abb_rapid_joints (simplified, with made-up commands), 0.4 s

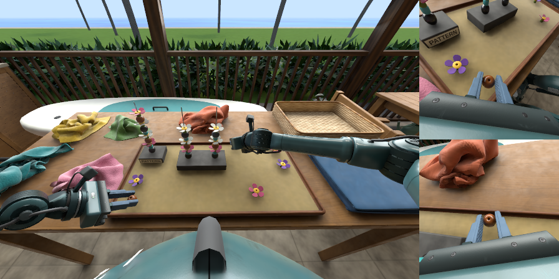R joints 77 40 -97 100 -147 49 67, 591 -122 48, 70 21 -68, 28 -96 0, 27. L joints 87 99 -120 136 -90 23 -31, 324 247 50, 43 -59 -68, -81 -59 0, 27. Torso joints 348. Base. Head 0 41. Camera 113 0 483, 75 0 -66, 0 -100 0
T_ROB_R: MoveAbsJ [77.0,40.1,-97.4,100.4,-147.1,49.2,67.5], v10, fine, tool0;
T_ROB_R: g_MoveTo 26.9;
T_ROB_L: MoveAbsJ [87.0,99.3,-119.9,135.8,-90.3,23.0,-30.8], v10, fine, tool0;
T_ROB_L: g_MoveTo 27.0;
Set_torso [347.7];
Set_base [0.0,0.0,0.0];
Set_head [-0.1,41.3];

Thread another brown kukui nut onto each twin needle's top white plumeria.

T_ROB_R: MoveAbsJ [86.5,42.9,-96.3,105.5,-133.9,50.6,58.2], v200, fine, tool0;
T_ROB_R: g_MoveTo 24.2;
T_ROB_L: MoveAbsJ [93.6,92.8,-108.8,139.8,-97.9,33.5,-5.0], v300, fine, tool0;
T_ROB_L: g_MoveTo 24.6;
